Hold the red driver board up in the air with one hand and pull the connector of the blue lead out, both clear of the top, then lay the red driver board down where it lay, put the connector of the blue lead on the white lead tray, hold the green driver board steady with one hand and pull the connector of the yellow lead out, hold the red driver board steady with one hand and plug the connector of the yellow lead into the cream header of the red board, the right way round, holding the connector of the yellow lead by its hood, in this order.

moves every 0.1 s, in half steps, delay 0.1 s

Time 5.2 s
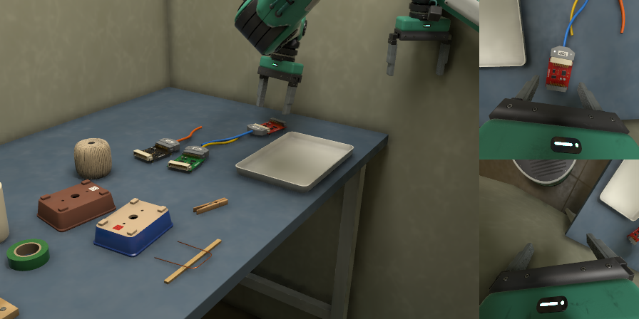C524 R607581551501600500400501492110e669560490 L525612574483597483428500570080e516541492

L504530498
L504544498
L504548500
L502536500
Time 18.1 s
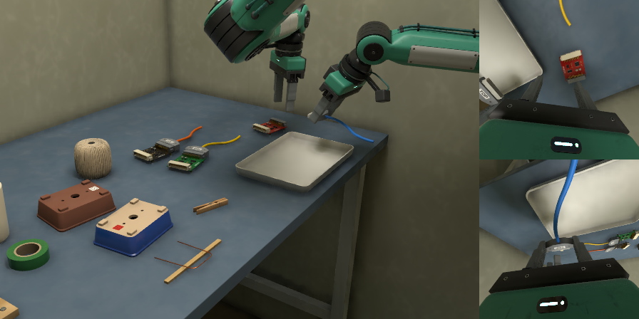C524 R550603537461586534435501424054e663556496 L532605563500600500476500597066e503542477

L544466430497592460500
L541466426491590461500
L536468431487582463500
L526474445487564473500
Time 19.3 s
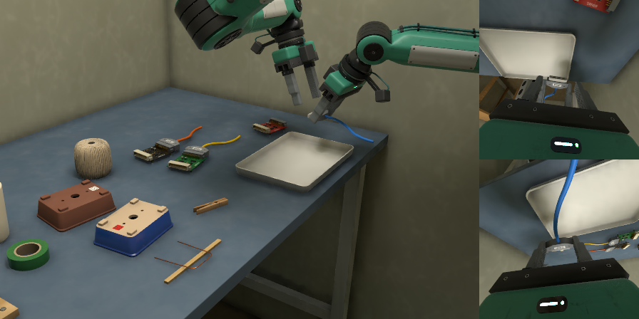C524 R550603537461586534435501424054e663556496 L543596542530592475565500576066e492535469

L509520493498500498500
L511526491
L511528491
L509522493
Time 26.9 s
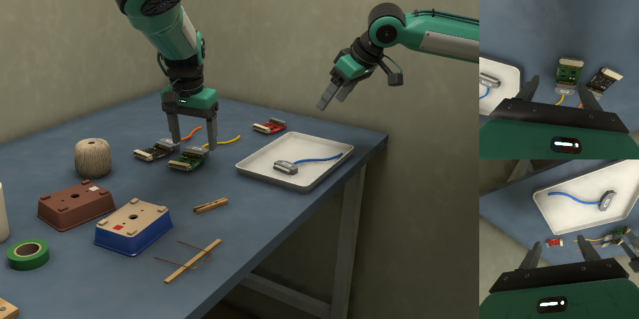C524 R555593534462586534435501424074e667556498 L477612511507599514409501541080e473514421

hold
hold
hold
L502514498500500502494
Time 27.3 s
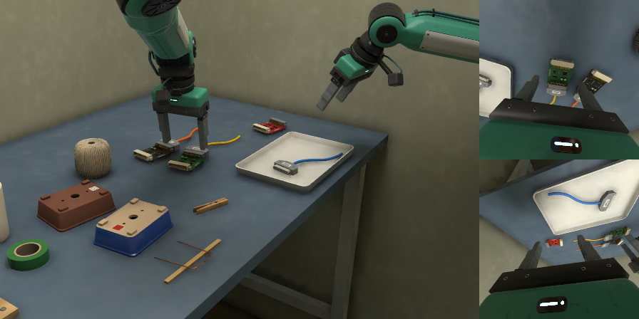C524 R555593534462586534435501424074e668556498 L473612512506599513408500538080e473514422

L500532498
L500544498
L500550496
L500538498
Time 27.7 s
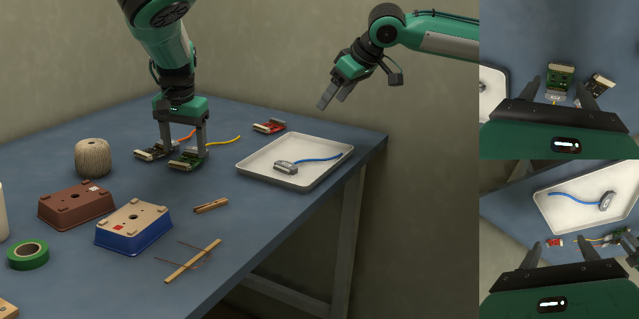C524 R555593534462586534435501424074e667556498 L473620512505599513408500539074e476521423

L502520498
L504506498
hold
hold
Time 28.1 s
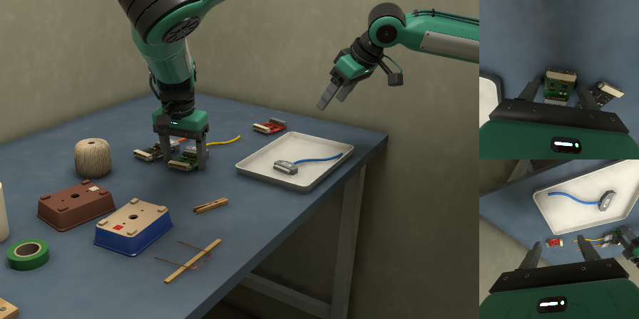C524 R555593534462586534435501424074e667556498 L473625512505599513408500539074e478523424

hold
L500496498500500500460
L500496498500500500460
L502498500500500500460
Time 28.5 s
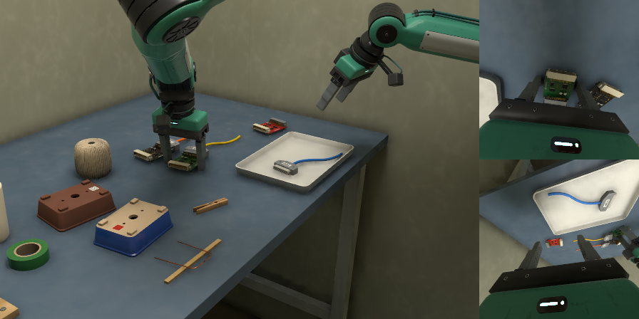C524 R555593534462586534435501424074e667556498 L473624512505599513408500539062e478523424

L502498500500500500490
L502498498500500500490
L502498498500500500490
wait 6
L502484498
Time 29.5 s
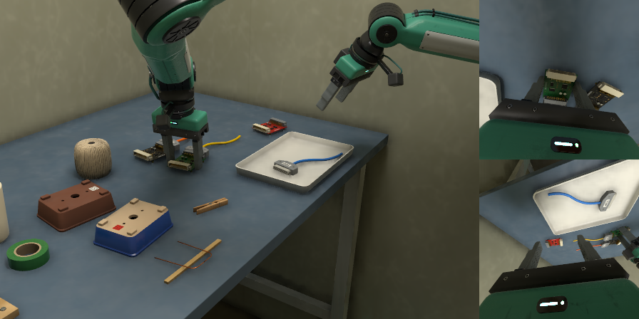C524 R555593534462586534435501424074e667556498 L473624512505599513408500539059e478523424

L502466498
L506440499500502500500
L512424499500508500500
R503498494 L532430496500524500500
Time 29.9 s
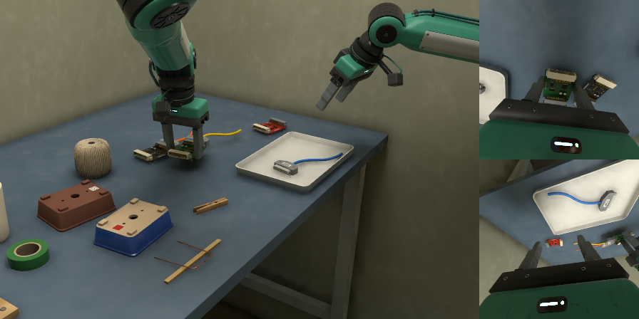C524 R555593534462586534435501424074e667556498 L474614512505599513409500541059e473515422

R500498484500498500500 L558446493500544500500
R495498458500492502500 L586466494500566500500
R491498429502488504500 L604484491500582498500
R488500399502484504500 L610492491500590498500
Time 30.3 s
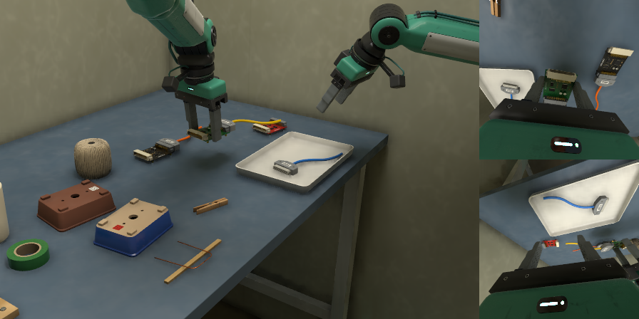C524 R554593528460586532438501421074e668557496 L487606511509599509430500572059e470509423

R484498381500480504500e498516468 L614492490500592498500
R485498391500482504500e497512472 L612492491502590500500
R487500411500486504500e495510474 L612492491502590498500
R493500444500490502500 L606494491500586498500
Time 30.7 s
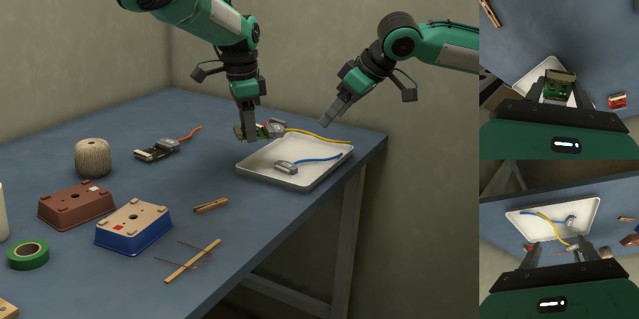C524 R550594503453584527450500414074e668561488 L514605509514599500501500600059e472516430

R499498474 L596494490500580500500
L576494493500562500500
L550494494500540498500
L526496497500520498500
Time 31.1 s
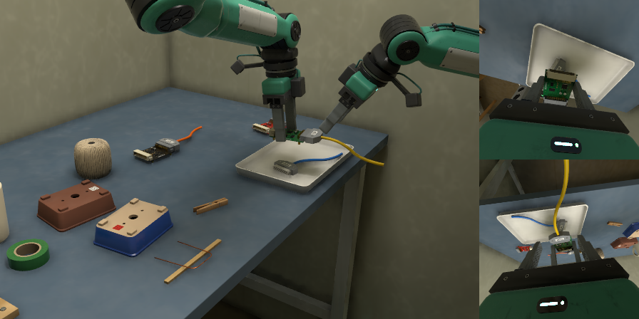C524 R549594500452584526451500413074e668561487 L530604508512599493546500589059e476523436

hold
hold
hold
R498506500 L502498498
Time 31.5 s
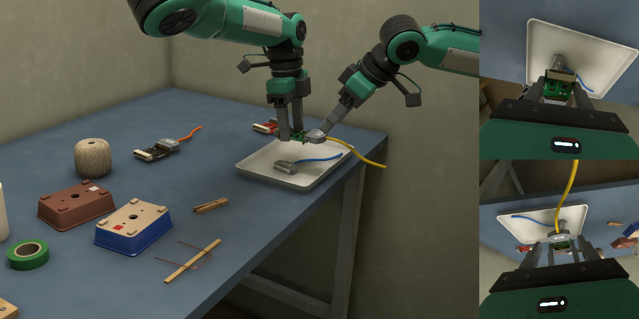C524 R549594500452584526451500413074e668561487 L531604508513599493548500588059e476523436

R494512503
R491522505502502500500
R487528508
R487528508502502498500
